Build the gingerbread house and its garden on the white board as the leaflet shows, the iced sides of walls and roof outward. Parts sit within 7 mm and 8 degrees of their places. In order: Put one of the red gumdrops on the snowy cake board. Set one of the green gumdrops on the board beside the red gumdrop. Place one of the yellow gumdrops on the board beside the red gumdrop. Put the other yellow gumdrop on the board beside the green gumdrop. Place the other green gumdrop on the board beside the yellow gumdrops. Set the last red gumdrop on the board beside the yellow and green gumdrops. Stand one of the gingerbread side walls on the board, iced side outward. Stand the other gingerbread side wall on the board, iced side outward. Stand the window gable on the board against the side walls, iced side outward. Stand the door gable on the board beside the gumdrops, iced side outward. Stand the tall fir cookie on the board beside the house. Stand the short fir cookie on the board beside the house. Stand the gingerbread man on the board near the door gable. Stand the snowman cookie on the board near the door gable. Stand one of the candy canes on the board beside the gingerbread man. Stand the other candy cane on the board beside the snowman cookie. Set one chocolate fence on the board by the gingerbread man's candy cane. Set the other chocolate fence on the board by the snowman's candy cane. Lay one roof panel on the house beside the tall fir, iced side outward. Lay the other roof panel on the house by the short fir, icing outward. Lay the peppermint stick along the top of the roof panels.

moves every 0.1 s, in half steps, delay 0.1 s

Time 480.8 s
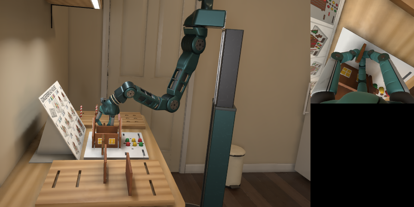C514 R444620588482598511598516514004t500484653i506504650m493504649e524587618

hold
hold
hold
Ri493495496m506495496
Rt500507497i496497498m503497498
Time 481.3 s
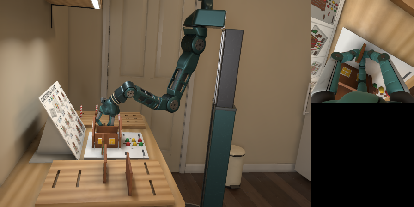C514 R444620588482598511598516514004t500484653i506504650m493504649e524587618

Rt500501500i499500500m501500500
Rt500499500i501500500m499500500
Rt500499500i502501500m498501500
Rt500498499m498501500
Rt500498499i502501499m497502500
Rt500494499i509505501m492505502
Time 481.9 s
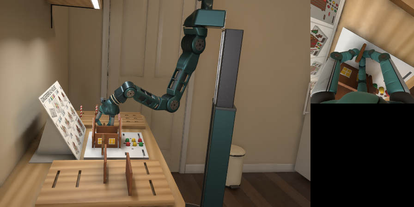C514 R444620588482598511598516514009t500481653i508505650m491505649e524587618

Rt500496500i510505502m492505503
Rt500498500i508505502m493504502
Rt500501500
Ri503501501m497502501
hold
